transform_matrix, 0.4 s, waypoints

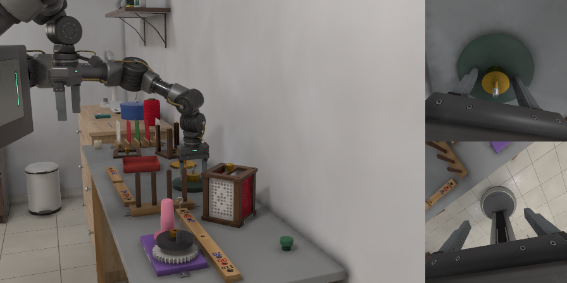R 315 -37 348, 0 0 -100, 0 -100 0, 110. L 621 392 34, 0 0 -100, -95 -31 0, 72. Base. Camera 684 -1208 541, 1 97 -23, 100 -1 0
right matrix: 1.000 -0.001 0.000 0.315 -0.001 -1.000 0.000 -0.037 0.000 0.000 -1.000 0.348; gripper: 0.110
left matrix: 0.311 -0.951 0.002 0.621 -0.951 -0.311 -0.003 0.392 0.004 -0.001 -1.000 0.034; gripper: 0.072
base: 0.000 0.000 0.000

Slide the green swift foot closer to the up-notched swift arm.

left matrix: 0.311 -0.951 0.001 0.622 -0.951 -0.311 -0.003 0.392 0.003 0.000 -1.000 0.033; gripper: 0.038
